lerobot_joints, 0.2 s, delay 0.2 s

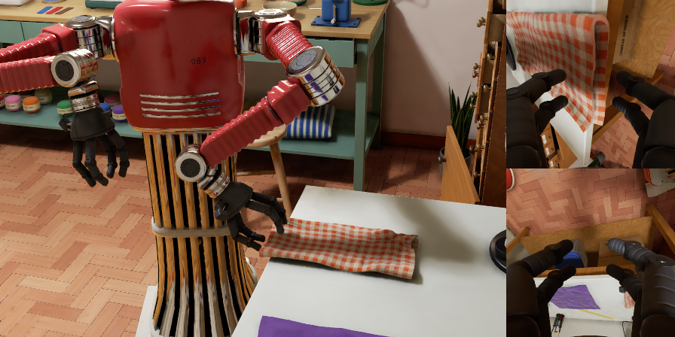R joints 93 42 -77 116 -96 86 101, 501 -111 991, 24 20 -95, -87 48 -12, 40, tips 18 -28 146, 18 28 146, -18 28 147, -18 -28 147. L joints 99 20 -123 105 -107 102 -15, 473 231 817, 14 69 -70, -16 -69 -71, 59, tips 18 37 146, 18 -37 147, -18 -37 147, -18 37 147. Torso joints 385. Camera 1802 271 1699, -88 -5 -47, -3 100 -4
{"right_j1.pos": 93.3, "right_j2.pos": 41.9, "right_j3.pos": -76.9, "right_j4.pos": 115.8, "right_j5.pos": -96.3, "right_j6.pos": 86.3, "right_j7.pos": 101.1, "right_grip.pos": 31, "right_thumb_x.pos": 18.1, "right_thumb_y.pos": -27.6, "right_thumb_z.pos": 146.3, "right_index_x.pos": 18.4, "right_index_y.pos": 28.0, "right_index_z.pos": 146.5, "right_middle_x.pos": -18.4, "right_middle_y.pos": 27.7, "right_middle_z.pos": 146.6, "right_ring_x.pos": -18.4, "right_ring_y.pos": -27.7, "right_ring_z.pos": 146.6, "left_j1.pos": 98.8, "left_j2.pos": 20.2, "left_j3.pos": -123.0, "left_j4.pos": 105.0, "left_j5.pos": -107.1, "left_j6.pos": 102.2, "left_j7.pos": -15.1, "left_grip.pos": 46, "left_thumb_x.pos": 18.3, "left_thumb_y.pos": 37.5, "left_thumb_z.pos": 146.4, "left_index_x.pos": 18.4, "left_index_y.pos": -37.1, "left_index_z.pos": 146.8, "left_middle_x.pos": -18.4, "left_middle_y.pos": -37.3, "left_middle_z.pos": 146.6, "left_ring_x.pos": -18.4, "left_ring_y.pos": 37.3, "left_ring_z.pos": 146.7, "t1.pos": 385.2}

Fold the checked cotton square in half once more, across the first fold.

{"right_j1.pos": 93.3, "right_j2.pos": 41.9, "right_j3.pos": -76.9, "right_j4.pos": 115.8, "right_j5.pos": -96.3, "right_j6.pos": 86.3, "right_j7.pos": 101.1, "right_grip.pos": 31, "right_thumb_x.pos": 18.1, "right_thumb_y.pos": -26.9, "right_thumb_z.pos": 146.3, "right_index_x.pos": 18.4, "right_index_y.pos": 28.1, "right_index_z.pos": 146.4, "right_middle_x.pos": -18.4, "right_middle_y.pos": 27.0, "right_middle_z.pos": 146.6, "right_ring_x.pos": -18.4, "right_ring_y.pos": -26.9, "right_ring_z.pos": 146.6, "left_j1.pos": 98.6, "left_j2.pos": 22.7, "left_j3.pos": -124.5, "left_j4.pos": 105.2, "left_j5.pos": -109.3, "left_j6.pos": 100.5, "left_j7.pos": -16.4, "left_grip.pos": 46, "left_thumb_x.pos": 18.3, "left_thumb_y.pos": 37.3, "left_thumb_z.pos": 146.4, "left_index_x.pos": 18.4, "left_index_y.pos": -36.3, "left_index_z.pos": 146.8, "left_middle_x.pos": -18.4, "left_middle_y.pos": -37.3, "left_middle_z.pos": 146.6, "left_ring_x.pos": -18.4, "left_ring_y.pos": 37.4, "left_ring_z.pos": 146.8, "t1.pos": 385.2}
